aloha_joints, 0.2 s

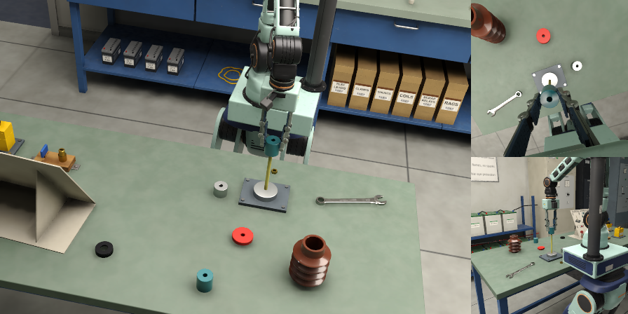R joints -26 -6 -11 129 -1 56 16, 332 78 211, 1 0 -100, 0 -100 0, 40. Torso joints 370. Base. Camera 1607 215 1205, -76 -14 -64, -24 97 8
[-0.445, -0.098, -0.184, 2.256, -0.022, 0.973, 0.275, 0.29, 0.370, 0.000, 0.000, 0.000]

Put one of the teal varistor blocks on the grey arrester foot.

[-0.443, -0.070, -0.184, 2.284, -0.017, 0.917, 0.270, 0.20, 0.371, 0.000, 0.000, 0.000]
